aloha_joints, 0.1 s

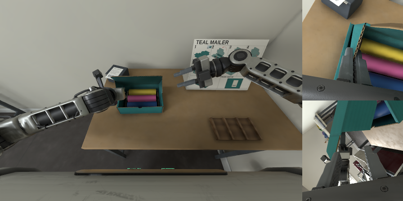R joints 53 59 -61 102 128 -55 43, 433 -118 228, 2 89 -45, -39 -41 -83, 39. L joints 36 47 -65 131 6 -85 78, 439 167 146, 74 4 -67, 9 -99 5, 2. Torso joints 471. Base. Head 0 55. Camera 112 0 533, 57 0 -82, 0 -100 0
[0.630, 0.825, -1.128, 2.285, 0.110, -1.484, 1.355, 0.02, 0.916, 1.024, -1.062, 1.780, 2.226, -0.960, 0.750, 0.36, 0.471, 0.000, 0.000, 0.000, -0.001, 0.961]

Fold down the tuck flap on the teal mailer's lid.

[0.628, 0.824, -1.131, 2.285, 0.099, -1.483, 1.360, 0.00, 0.821, 0.959, -1.012, 1.685, 2.460, -0.996, 0.790, 0.36, 0.471, 0.000, 0.000, 0.000, -0.001, 0.961]
